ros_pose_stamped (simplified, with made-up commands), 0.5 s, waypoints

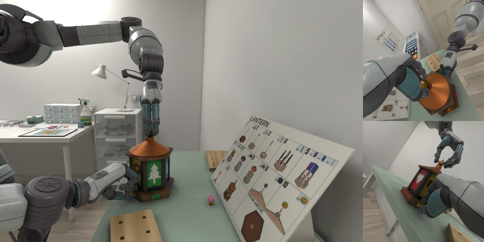R 542 -137 30, 47 48 -74, 52 53 67, 0, tips 21 44 153, 24 73 155, 9 54 93. L 599 -69 223, 0 0 -100, -21 98 0, 31, tips 22 -32 153, 34 -83 154, 9 -84 155. Base. Camera 657 -726 371, 7 98 -18, 100 -7 2
right_pose: {position: {x: 0.5416, y: -0.1367, z: 0.0304}, orientation: {x: 0.352, y: 0.864, z: 0.333, w: 0.138}}
right_gripper: {position: 0.0000}
right_thumb: {thumb_x: 0.0212, thumb_y: 0.0439, thumb_z: 0.1533}
right_index: {index_x: 0.0240, index_y: 0.0729, index_z: 0.1548}
right_middle: {middle_x: 0.0088, middle_y: 0.0544, middle_z: 0.0930}
left_pose: {position: {x: 0.5985, y: -0.0686, z: 0.2227}, orientation: {x: -0.104, y: 0.995, z: 0.001, w: 0.002}}
left_gripper: {position: 0.0312}
left_thumb: {thumb_x: 0.0217, thumb_y: -0.0320, thumb_z: 0.1529}
left_index: {index_x: 0.0338, index_y: -0.0834, index_z: 0.1542}
left_middle: {middle_x: 0.0086, middle_y: -0.0838, middle_z: 0.1546}
base: {forward: 0.0000, left: 0.0000, turn_left: 0.000}

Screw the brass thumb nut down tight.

right_pose: {position: {x: 0.5420, y: -0.1372, z: 0.0273}, orientation: {x: 0.349, y: 0.868, z: 0.328, w: 0.134}}
right_index: {index_x: 0.0240, index_y: 0.0678, index_z: 0.1538}
right_middle: {middle_x: 0.0089, middle_y: 0.0545, middle_z: 0.0931}
left_pose: {position: {x: 0.5965, y: -0.0684, z: 0.2227}, orientation: {x: -0.297, y: 0.955, z: 0.001, w: 0.001}}
left_gripper: {position: 0.0309}
left_thumb: {thumb_x: 0.0217, thumb_y: -0.0323, thumb_z: 0.1528}
left_middle: {middle_x: 0.0086, middle_y: -0.0838, middle_z: 0.1547}
base: {forward: 0.0003, left: -0.0005, turn_left: 0.000}
